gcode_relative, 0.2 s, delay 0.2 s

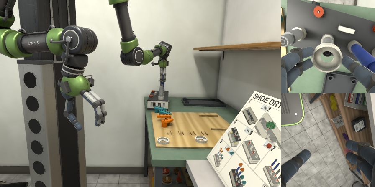R 198 -218 192, 37 0 -93, 93 0 37, 60, tips 0 -39 145, 12 38 146, -12 38 146. L 198 723 204, 0 0 -100, -35 94 0, 46, tips 0 31 145, 12 -32 146, -12 -32 146. Base. Camera 520 -685 396, -32 92 -21, 94 33 1

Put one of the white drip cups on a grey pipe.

T1 G91 G1 X0.0 Y0.0 Z0.0 A0.0 B0.0 C0.0 S60.0
T2 G91 G1 X0.0 Y0.0 Z0.0 A0.0 B0.0 C0.0 S31.2
